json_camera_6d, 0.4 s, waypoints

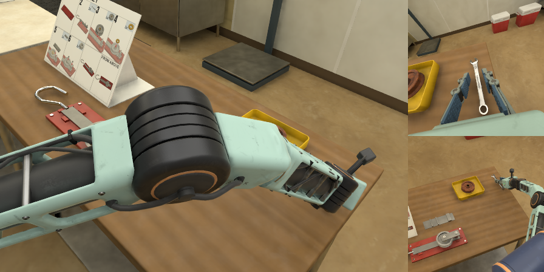R 340 117 814, 45 11 89, 77 45 -44, 36. Base. Camera 619, 6 -77 -63
{"arm": {"position": [0.340, 0.117, 0.814], "rotation": [0.446, -0.887, -0.119, 0.775, 0.449, -0.444], "gripper": 0.036}, "base": [0.000, 0.000, 0.000]}

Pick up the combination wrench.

{"arm": {"position": [0.341, 0.129, 0.825], "rotation": [0.452, -0.884, -0.122, 0.768, 0.455, -0.451], "gripper": 0.036}, "base": [0.000, 0.000, 0.000]}
